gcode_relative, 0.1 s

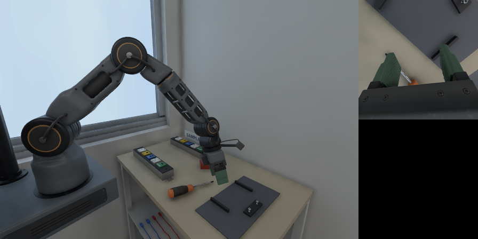R 464 -322 76, 4 -29 -96, -67 -72 19, 68. Base. Camera -28 -588 438, 70 66 -26, 68 -73 -2

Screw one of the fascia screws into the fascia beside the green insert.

G91 G1 X-3.1 Y-17.2 Z-2.5 A2.2 B-0.2 C-6.0 S68.0
